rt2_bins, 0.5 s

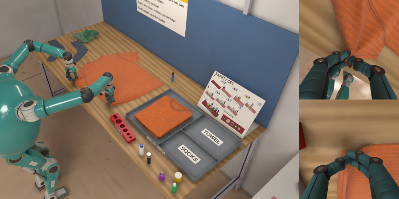R 613 -206 47, 0 1 -100, 0 100 1, 0, tips 0 -4 142, 12 2 143, -12 8 145. L 521 205 48, 0 1 -100, 53 -85 -1, 0, tips 0 5 143, 12 -7 145, -12 -8 145. Base. Camera -138 -1591 1488, 46 57 -68, 77 -64 -1

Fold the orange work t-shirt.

0 118 125 128 128 128 128 255 128 128 128 128 128 128 128 128 128 118 128 128 128 128 128 255 128 128 128 128 128 128 128 128 128 128 128 128
